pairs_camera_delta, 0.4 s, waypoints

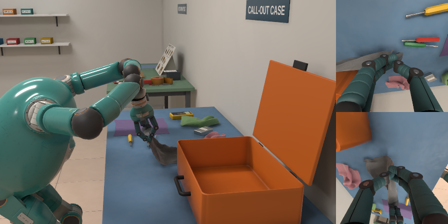R -74 100 1453, 21 86 45, -96 27 -7, 0, tips 0 -3 145, 12 0 145, -12 4 147. L -96 53 1619, 24 93 29, 10 -32 94, 0, tips 0 1 145, 12 3 143, -12 -4 148. Base. Camera 1419, -1 -96 -27

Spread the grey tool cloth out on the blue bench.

R: position x=-26 y=+25 z=+3 rotation rx=+0.2 ry=-1.8 rz=+4.8 grip=+1 thumb thumb_x=+0 thumb_y=+24 thumb_z=-15 index index_x=+0 index_y=-17 index_z=-10 middle middle_x=+0 middle_y=-22 middle_z=-12 | L: position x=-26 y=+25 z=+2 rotation rx=-0.7 ry=-1.3 rz=+4.9 thumb thumb_x=+0 thumb_y=-24 thumb_z=-17 index index_x=+0 index_y=+13 index_z=-8 middle middle_x=+0 middle_y=+23 middle_z=-13
